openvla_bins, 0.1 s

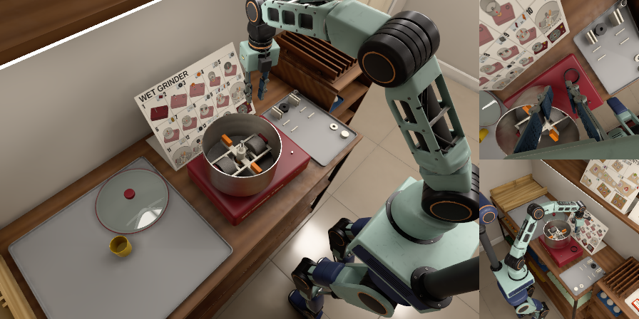R 49 -208 930, -3 56 83, 93 -29 23, 30. Base. Camera 926, 4 -54 -84

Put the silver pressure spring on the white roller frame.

141 118 142 129 139 143 61 128 128 128
